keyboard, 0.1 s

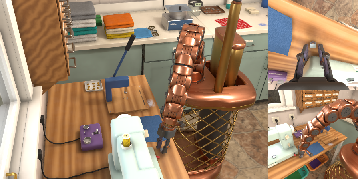R 140 1073 993, -17 98 -12, 57 0 -82, 30. Camera 1098, 0 59 81, 100 0 0

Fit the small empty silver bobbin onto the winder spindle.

> x2
